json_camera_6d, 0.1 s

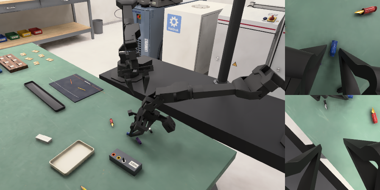R -15 -14 949, 16 98 14, -96 19 -22, 45. L -37 145 851, -47 71 53, 21 -49 85, 25. Camera 587, 0 -85 -53
{"right": {"position": [-0.015, -0.014, 0.949], "rotation": [0.238, 0.104, -0.966, -0.958, 0.188, -0.216], "gripper": 0.045}, "left": {"position": [-0.037, 0.145, 0.851], "rotation": [-0.856, -0.512, -0.078, 0.214, -0.486, 0.847], "gripper": 0.025}}

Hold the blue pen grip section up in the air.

{"right": {"position": [-0.015, -0.014, 0.949], "rotation": [0.237, 0.105, -0.966, -0.958, 0.189, -0.215], "gripper": 0.045}, "left": {"position": [-0.037, 0.146, 0.852], "rotation": [-0.857, -0.509, -0.078, 0.213, -0.489, 0.846], "gripper": 0.020}}
